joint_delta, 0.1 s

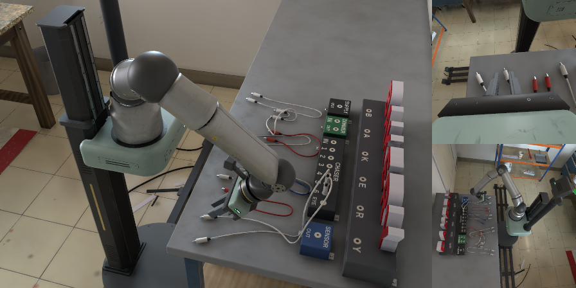R joints 56 53 42 109 -41 84 13, 331 -198 872, -71 0 -71, 0 100 0, 21. Torso joints 531. Base. Camera 589 -947 1764, -24 72 -65, 96 28 -4

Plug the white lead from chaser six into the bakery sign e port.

R482495501532459488480500 B500500500
